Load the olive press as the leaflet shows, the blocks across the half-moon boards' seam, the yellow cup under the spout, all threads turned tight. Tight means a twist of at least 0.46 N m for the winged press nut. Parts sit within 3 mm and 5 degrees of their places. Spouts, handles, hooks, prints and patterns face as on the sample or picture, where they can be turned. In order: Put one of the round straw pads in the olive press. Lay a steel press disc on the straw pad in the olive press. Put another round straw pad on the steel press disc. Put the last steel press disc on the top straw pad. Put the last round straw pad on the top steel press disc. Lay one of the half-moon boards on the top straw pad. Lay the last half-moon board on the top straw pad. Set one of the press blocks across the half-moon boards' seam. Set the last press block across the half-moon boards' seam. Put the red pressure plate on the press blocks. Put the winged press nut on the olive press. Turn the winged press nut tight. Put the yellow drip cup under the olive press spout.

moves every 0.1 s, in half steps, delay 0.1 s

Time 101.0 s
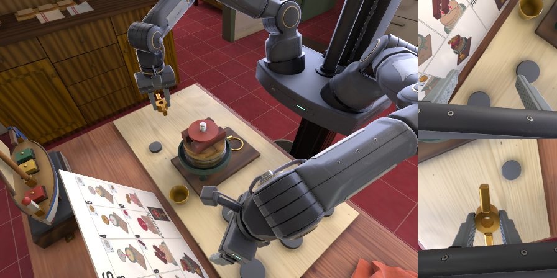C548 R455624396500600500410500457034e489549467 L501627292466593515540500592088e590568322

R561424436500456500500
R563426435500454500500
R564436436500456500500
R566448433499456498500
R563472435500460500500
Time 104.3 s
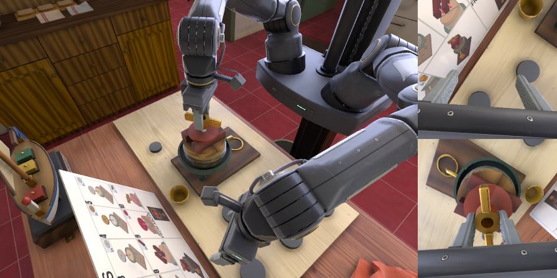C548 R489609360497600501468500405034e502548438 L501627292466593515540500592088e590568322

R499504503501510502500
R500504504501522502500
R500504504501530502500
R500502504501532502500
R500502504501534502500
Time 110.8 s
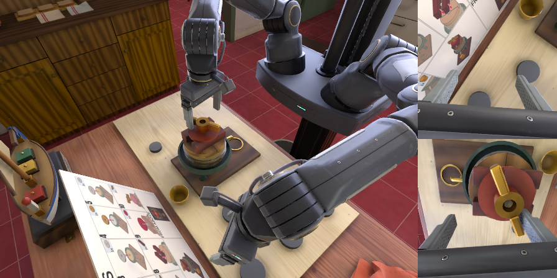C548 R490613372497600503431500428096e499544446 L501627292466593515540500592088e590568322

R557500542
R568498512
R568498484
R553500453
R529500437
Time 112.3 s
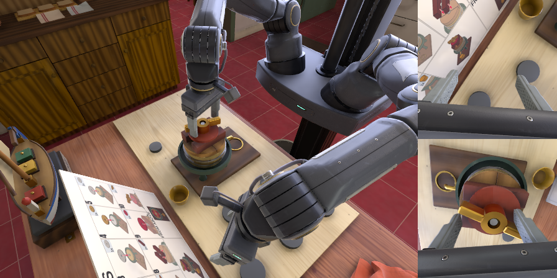C548 R490614362497600502439500421072e501548439 L501627292466593515540500592088e590568322

R495498496
R498498501501494502500
hold
hold
R501498502498516501500
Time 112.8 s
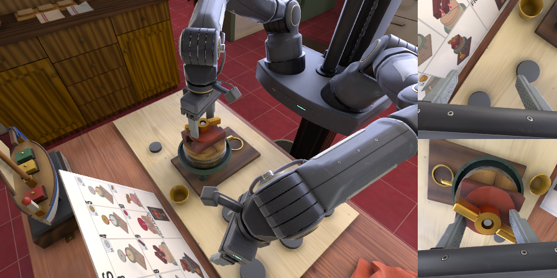C548 R489614361496600503447501415065e501550437 L501627292466593515540500592088e590568322

R501498502497534499500
R502498503499550498500
R500498504500566500500e511494491
R502498503500586500500
R500498504500600500500
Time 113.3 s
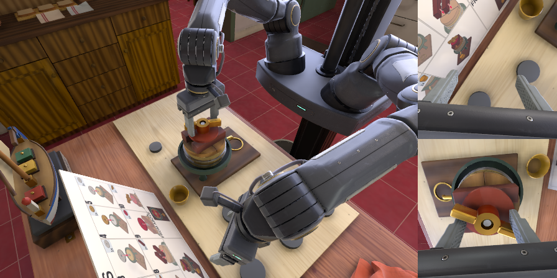C548 R489614360498600504417500445066e503549436 L501627292466593515540500592088e590568322

R502498503500610500500
R502498503500610500500
R503498505500590500500
R502498503500566500500
R502498503500542500500
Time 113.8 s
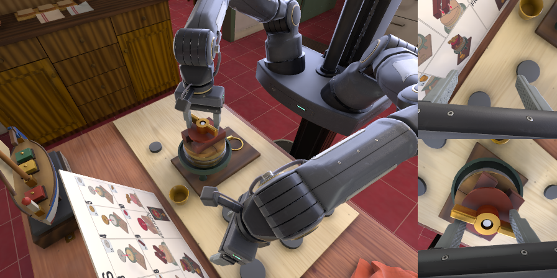C548 R490614360501600504405500530066e505547435 L501627292466593515540500592088e590568322

R502498503500526500500
hold
hold
R500498504503504498500 L493500516500500500485
R500496504503498498500 L482506532
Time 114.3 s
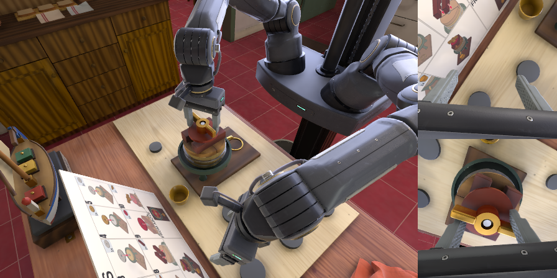C548 R490614360501600502409500541066e505546436 L501627292466593515539500592088e590568322

R500494504502490499500 L464512555
R502490503500484500500 L449518577
R502478503500486500500 L437524596
R500466507 L433526601e452500525
R496458519500498500500 L435524597e447504528
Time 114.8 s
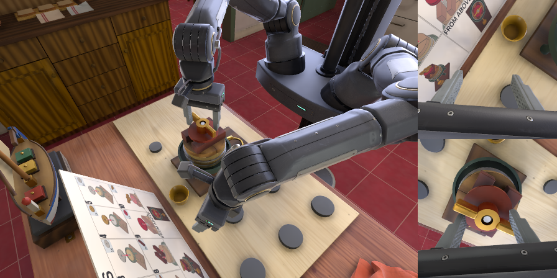C548 R490610361501600504405500531065e505546435 L488632310466593515540500592073e584568325

R489456535499500498523 L442520585e450508529
R480468562 L458514564
R471480586500500500500 L475508539
R466492604e486462587 L490502518
R463496610
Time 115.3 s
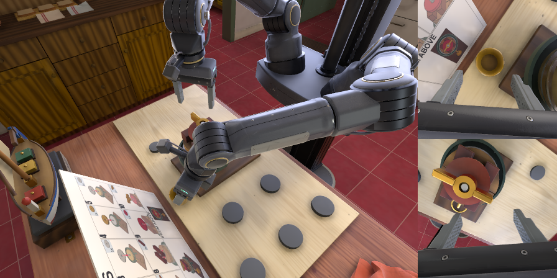C548 R484602375502600503405500531085e503538447 L476637327466593515540500592073e573569331

R460498617
R461498616
R461498611 L501498502
R461496611
R464498605
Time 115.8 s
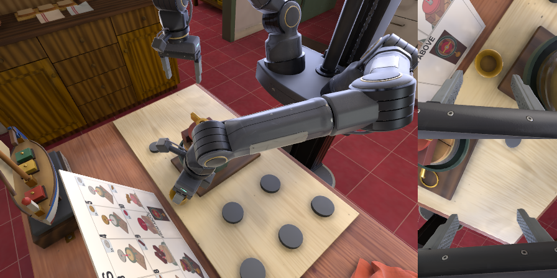C548 R473602406502600503405501531088e502530473 L476637327466593515540500592073e573569331

R471498589
R477498569
R488498541
R497498518
hold
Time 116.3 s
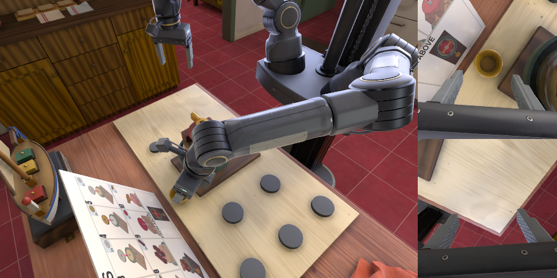C548 R467602424502600503405501531088e506526487 L476637327466593515540500592073e573569331

hold
hold
R500500500
hold
L503498501
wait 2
L499508503
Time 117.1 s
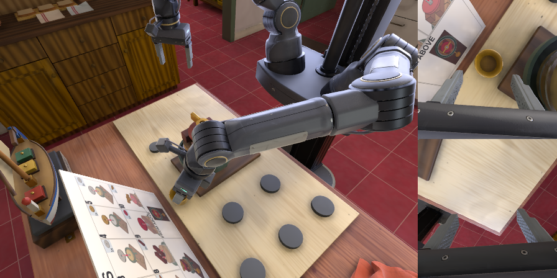C548 R466602424502600504405501531088e506526487 L476637327466593515540500592073e573569331

L497520507
R503498501 L492536510
L486546511499500503500
L483548511
L486542508
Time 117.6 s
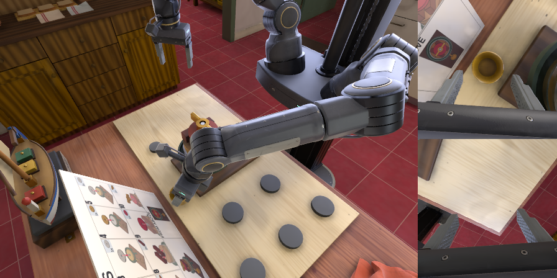C548 R466602424502600504405501531088e506526487 L474644329465593515540500592073e571573332

L493530507
L496518505
L498504501500500500500
L501500502
hold
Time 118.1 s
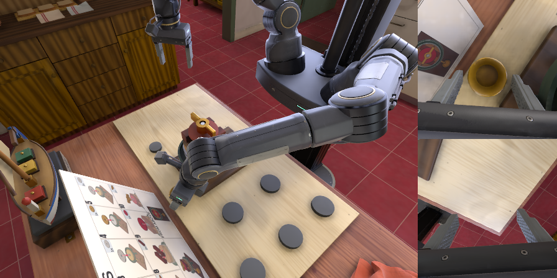C548 R466602424502600504405501531088e506526487 L471651330465593515540500592073e568578333

L503498501500500500481
hold
hold
hold
hold
